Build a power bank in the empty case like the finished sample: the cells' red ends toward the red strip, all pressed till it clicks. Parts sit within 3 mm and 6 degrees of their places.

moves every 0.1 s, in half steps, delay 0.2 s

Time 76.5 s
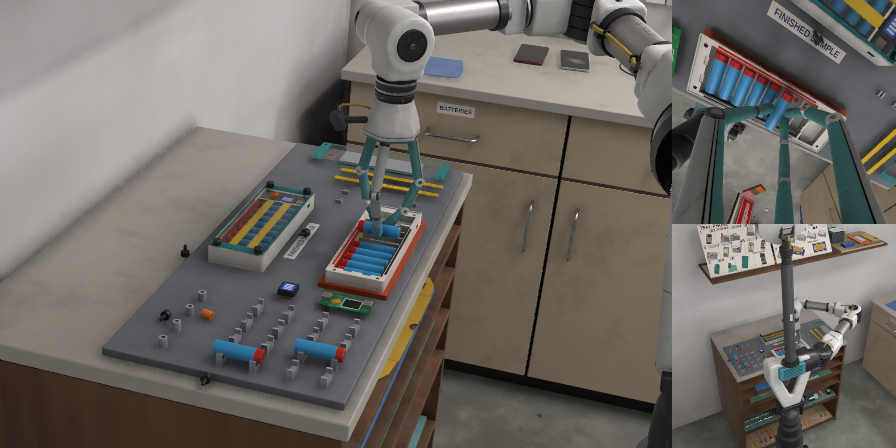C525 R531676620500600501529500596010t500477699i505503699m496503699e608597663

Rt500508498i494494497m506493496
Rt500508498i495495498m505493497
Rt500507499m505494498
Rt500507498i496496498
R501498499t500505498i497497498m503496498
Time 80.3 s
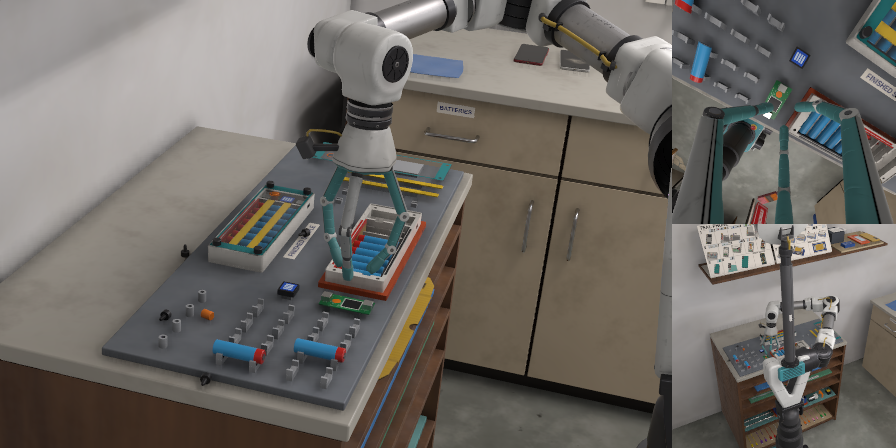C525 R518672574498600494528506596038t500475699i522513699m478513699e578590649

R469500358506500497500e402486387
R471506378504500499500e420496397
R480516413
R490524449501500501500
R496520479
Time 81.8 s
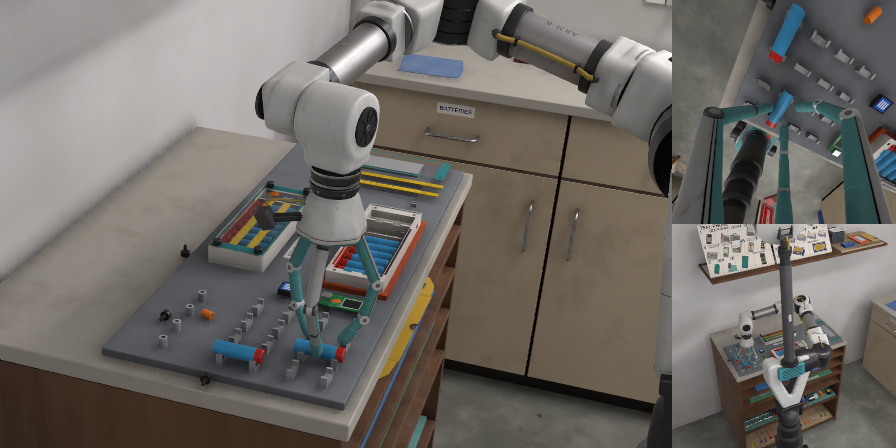C525 R510679540500600500528500596038t500475699i522513699m478513699e548589619

hold
R503498497
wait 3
Rt500504500i496497500m504498500
hold
Rt500504500i496497500m504498500
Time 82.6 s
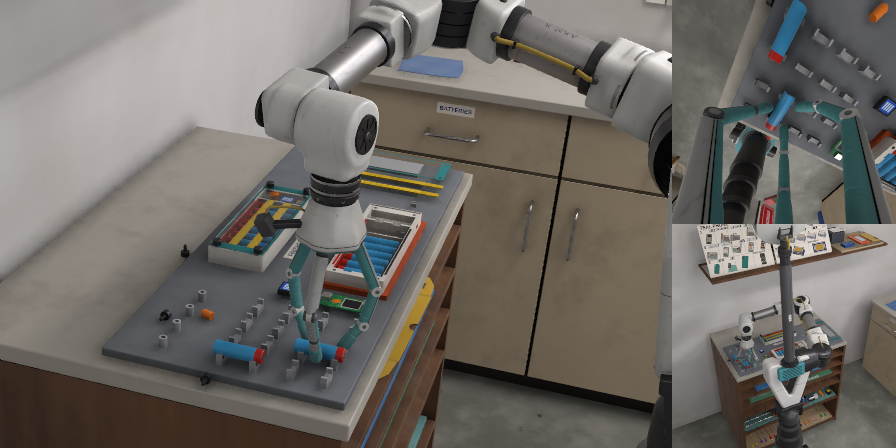C525 R510681540500600500528500596038t500475699i522513699m478513699e548590619

Rt500499500i496498500m504498500
Ri496498500m504498500
Ri496498500m504497500
Ri496498500m504497500
Ri496498500m504497500
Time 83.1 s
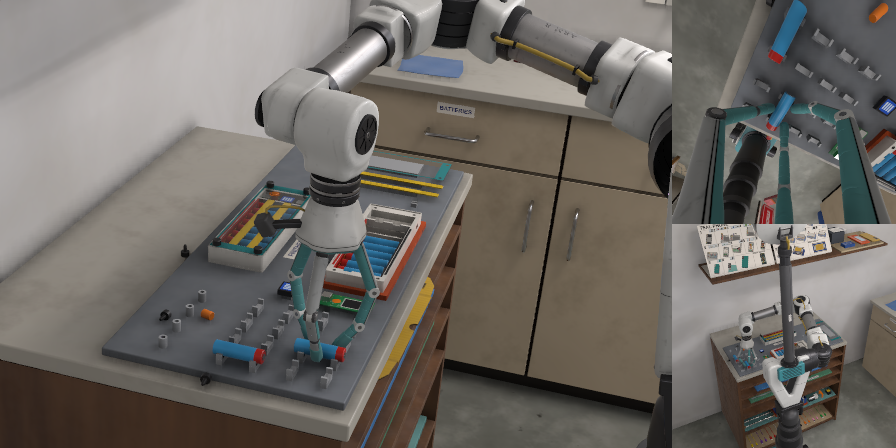C525 R510681540500600500528500596026t500477699i515509699m485509699e548590619

Ri496498500m504498500
Ri496497500m504498500
Ri496497500m504497500
Ri496497500m504497500
Rt500499500i500500499m505497500
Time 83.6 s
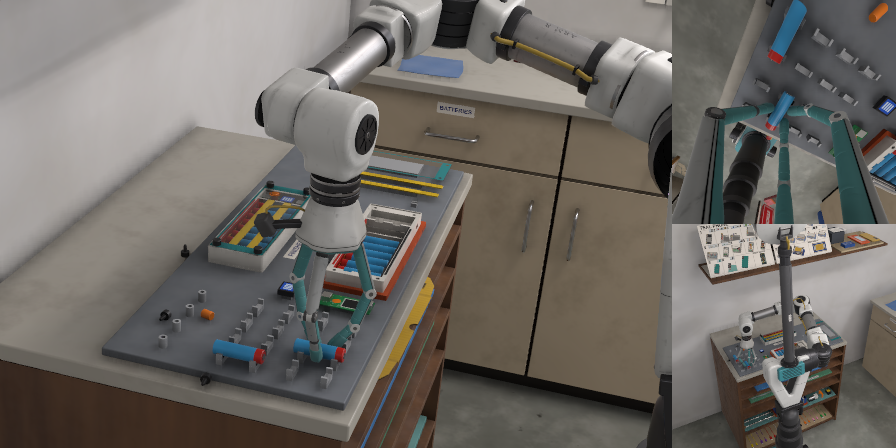C525 R510681540500600500528500596018t500476699i510506700m491506700e548590619

Ri501500499m505497499
Rt500502500i496497499m503497499
Rt500508498i489493496m509494495
Rt500513496i483490493m515490492
Rt500514496i484490493m517489492
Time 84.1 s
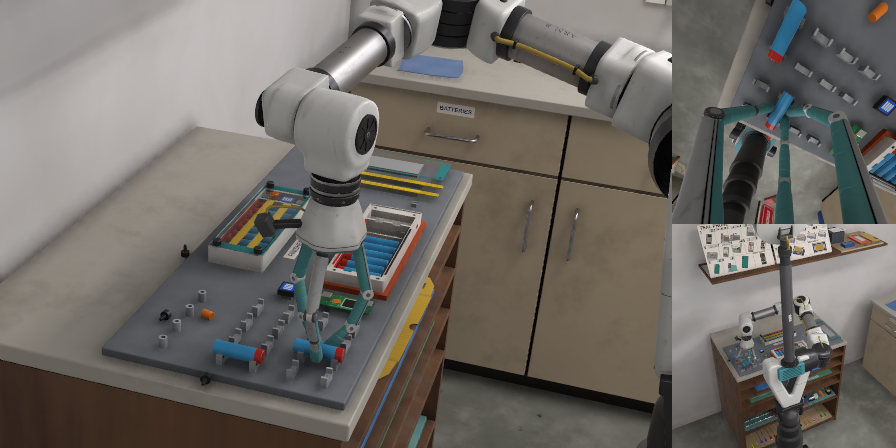C525 R510681540500600500528500596015t500475699i508505699m494505700e548590619

R501488499
R501468499500502500500i485490493m515489492
R504454513500516500500
R509450533500540500500
R517460564500572500500
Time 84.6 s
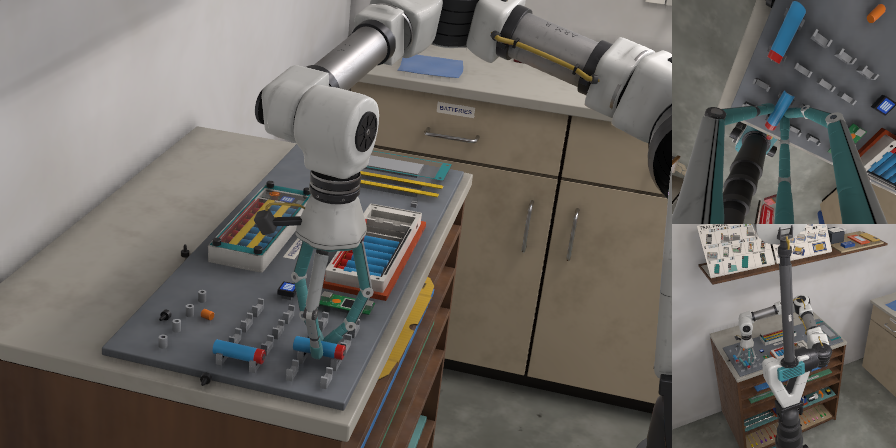C525 R510679540500600500528500596010t500477699i505504699m496504699e548589619

R525476590501602499500e561474572
R529490611501624499500e571480582
R530496618501634499500e582480585
R532496619500638500500
R532498619500638500500
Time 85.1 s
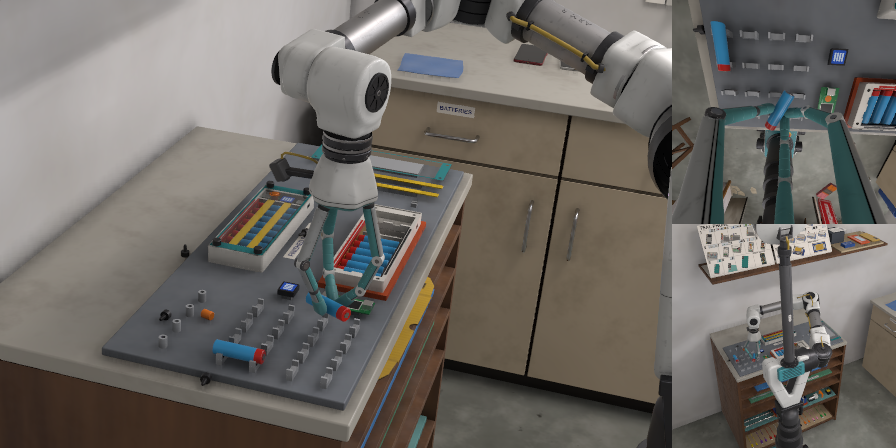C525 R514672555500600500576500566010t500477699i505504699m496503699e558583630

R532498619501638499500
R532498619501638499500e594500565
R532496619501638499500i485490493m514489493e595500558
R532496619501638499500e597504554
R530496621501638499500e598506550
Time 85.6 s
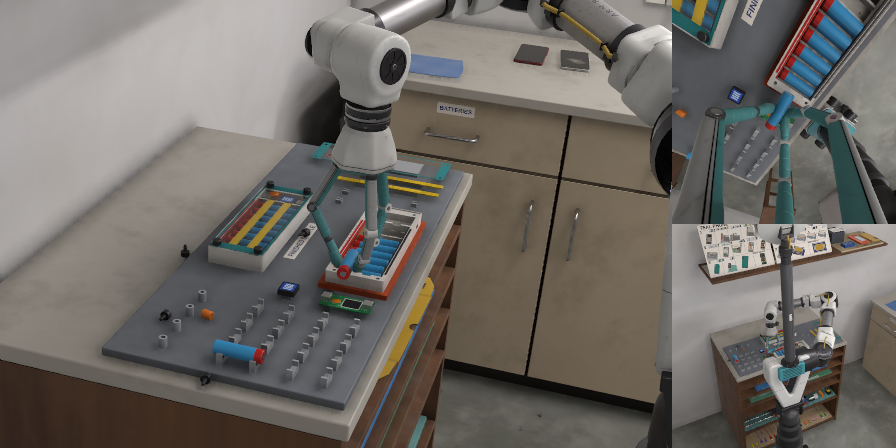C525 R521672582500600500594500467010t500477699i505504699m496503699e579582648

R530498621501638499500e597514546
R529498614503632500500e590516538
R526500602503620500500e580516531
R521508580503594500500
R516520551501562499500
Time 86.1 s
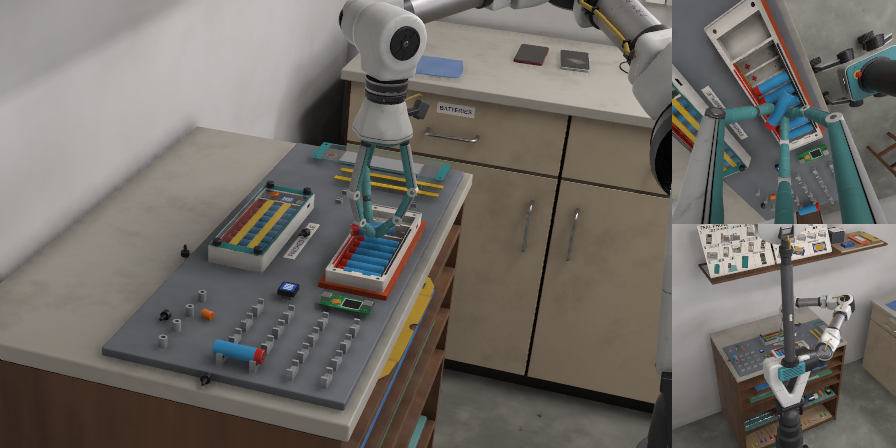C525 R528672609500600499518499402010t500477699i505503699m496503699e600583658

R508524526500534500500e520528512
hold
hold
hold
hold
